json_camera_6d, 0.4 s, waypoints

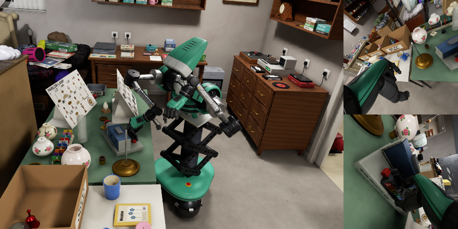R -248 112 1703, -39 56 73, -83 12 -54, 17, tips 15 31 125, 24 63 126, 7 63 126, -10 41 63, -22 39 58. L -2 24 1376, -9 88 46, 77 -23 59, 37, tips 15 -11 124, 15 -83 126, 6 -43 74, -10 -40 66, -21 -39 60. Base. Camera 1701, 8 -88 -46
{"right": {"position": [-0.248, 0.112, 1.703], "rotation": [0.388, 0.818, -0.425, -0.834, 0.115, -0.539], "gripper": 0.017, "thumb": [0.015, 0.031, 0.125], "index": [0.024, 0.063, 0.126], "middle": [0.007, 0.063, 0.126], "ring": [-0.010, 0.041, 0.063], "little": [-0.022, 0.039, 0.058]}, "left": {"position": [-0.002, 0.024, 1.376], "rotation": [-0.626, -0.412, 0.662, 0.775, -0.230, 0.589], "gripper": 0.037, "thumb": [0.015, -0.011, 0.124], "index": [0.015, -0.083, 0.126], "middle": [0.006, -0.043, 0.074], "ring": [-0.010, -0.040, 0.066], "little": [-0.021, -0.039, 0.060]}, "base": [0.000, 0.000, 0.000]}

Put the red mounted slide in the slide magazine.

{"right": {"position": [-0.247, 0.096, 1.695], "rotation": [0.387, 0.818, -0.425, -0.834, 0.115, -0.539], "gripper": 0.018, "thumb": [0.015, 0.031, 0.125], "index": [0.024, 0.063, 0.126], "middle": [0.007, 0.063, 0.126], "ring": [-0.010, 0.041, 0.065], "little": [-0.021, 0.039, 0.060]}, "left": {"position": [-0.002, 0.024, 1.376], "rotation": [-0.626, -0.412, 0.662, 0.775, -0.230, 0.589], "gripper": 0.037, "thumb": [0.014, -0.011, 0.124], "index": [0.015, -0.083, 0.126], "middle": [0.006, -0.043, 0.074], "ring": [-0.010, -0.040, 0.066], "little": [-0.021, -0.039, 0.060]}, "base": [0.000, 0.000, 0.000]}
